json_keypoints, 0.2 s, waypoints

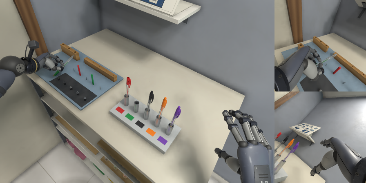R 542 -253 181, 67 60 -43, 32 29 90, 96, tips 15 -12 123, 21 106 124, 4 106 125, -13 107 122, -28 104 102. L 510 430 52, 67 -34 -66, -46 -89 0, 0, tips 18 -36 106, 19 -55 108, 6 -44 65, -10 -43 58, -21 -41 53. Base. Camera 214 -182 553, 58 38 -72, 61 -79 8
{"right": {"points": [461.2, -325.8, 232.0, 523.5, -269.9, 128.3, 560.4, -236.8, 233.1], "thumb": [15.0, -12.1, 123.1], "index": [21.1, 105.7, 124.2], "middle": [4.0, 106.4, 125.3], "ring": [-12.5, 106.7, 121.6], "little": [-28.2, 104.4, 102.2]}, "left": {"points": [429.9, 471.1, 130.9, 505.9, 420.9, 52.2, 515.0, 438.7, 52.2], "thumb": [17.6, -36.5, 106.5], "index": [18.9, -55.4, 108.4], "middle": [6.1, -44.2, 64.7], "ring": [-9.7, -42.6, 57.5], "little": [-21.5, -40.7, 52.7]}, "base": [0.0, 0.0, 0.000]}

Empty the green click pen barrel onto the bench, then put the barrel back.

{"right": {"points": [461.1, -325.6, 232.1, 523.4, -269.7, 128.4, 560.3, -236.6, 233.2], "thumb": [14.9, -12.0, 123.1], "index": [21.1, 105.6, 124.3], "middle": [3.9, 106.3, 125.3], "ring": [-12.6, 106.7, 121.6], "little": [-28.2, 104.3, 102.2]}, "left": {"points": [442.2, 465.6, 135.6, 509.9, 420.8, 46.7, 518.8, 438.8, 46.7], "thumb": [18.5, -41.1, 104.4], "index": [19.6, -52.0, 106.4], "middle": [6.0, -44.2, 64.6], "ring": [-9.8, -41.9, 58.1], "little": [-21.4, -40.9, 53.0]}, "base": [0.1, 0.0, 0.000]}
